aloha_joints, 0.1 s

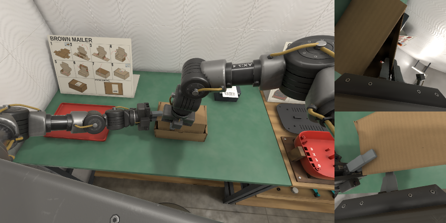R joints 89 -5 -109 93 -60 -7 -1, 457 79 123, 7 20 -98, 14 -97 -19, 0. L joints 41 49 -85 101 8 12 -22, 507 121 116, 44 -88 -18, 36 -1 93, 8. Torso joints 858. Base. Head 14 54. Camera 122 18 694, 57 14 -81, 24 -97 0
[0.707, 0.861, -1.478, 1.770, 0.137, 0.208, -0.378, 0.07, 1.559, -0.086, -1.901, 1.616, -1.052, -0.125, -0.016, 0.00, 0.858, 0.000, 0.000, 0.000, 0.244, 0.944]

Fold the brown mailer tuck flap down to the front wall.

[0.707, 0.862, -1.482, 1.768, 0.132, 0.215, -0.383, 0.05, 1.631, -0.099, -1.889, 1.581, -1.136, -0.041, -0.016, 0.00, 0.858, 0.000, 0.000, 0.000, 0.244, 0.942]
